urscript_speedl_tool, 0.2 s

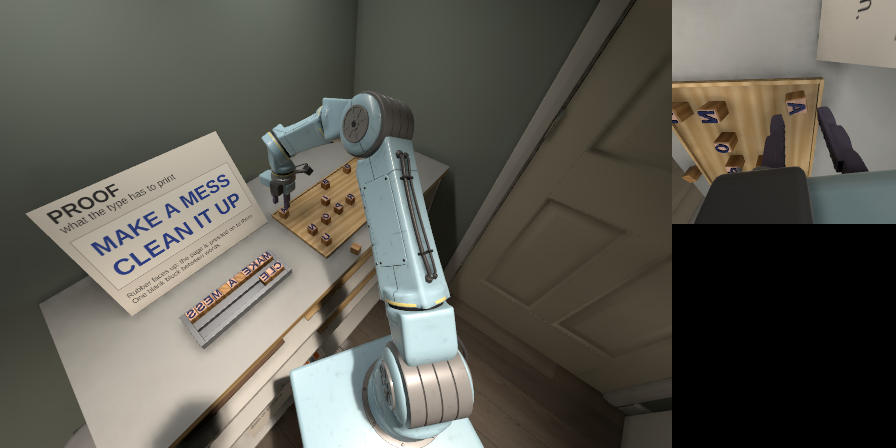R -155 575 585, -7 99 -13, -85 1 52, 34. Head -18 49. Camera 646, 0 75 66, 100 0 0

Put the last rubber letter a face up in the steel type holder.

speedl(in_tool([-0.014, 0.003, 0.064, 0.00, 0.00, 0.00]), a=5)
rq_move(135)
set_head([0.00, 0.00])
